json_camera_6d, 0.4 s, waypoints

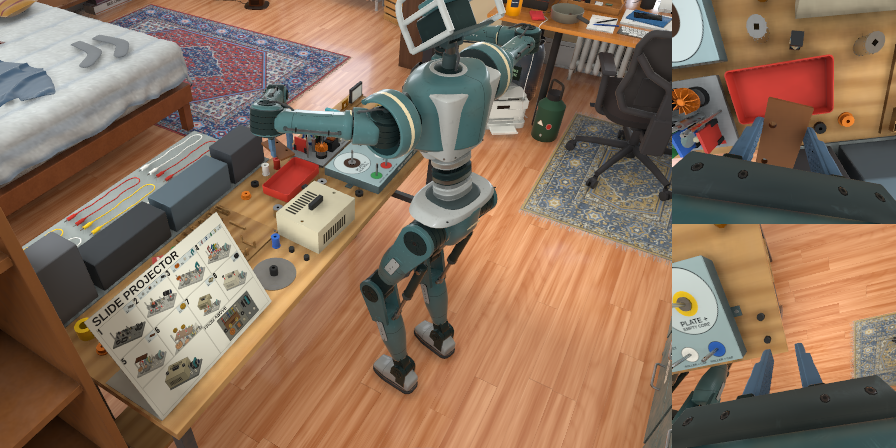R 404 -556 2196, 1 74 67, 52 -57 63, 31. L -183 -250 1894, 1 75 66, -79 41 -45, 55. Base. Camera 1201, -1 -75 -67
{"right": {"position": [0.404, -0.556, 2.196], "rotation": [-0.854, -0.344, 0.390, 0.520, -0.572, 0.634], "gripper": 0.031}, "left": {"position": [-0.183, -0.250, 1.894], "rotation": [0.612, 0.521, -0.595, -0.791, 0.413, -0.452], "gripper": 0.055}, "base": [0.000, 0.000, 0.000]}

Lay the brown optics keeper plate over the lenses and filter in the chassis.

{"right": {"position": [0.404, -0.556, 2.196], "rotation": [-0.854, -0.344, 0.390, 0.520, -0.572, 0.635], "gripper": 0.031}, "left": {"position": [-0.150, -0.301, 1.931], "rotation": [0.220, 0.647, -0.730, -0.975, 0.152, -0.159], "gripper": 0.046}, "base": [0.000, 0.000, 0.000]}
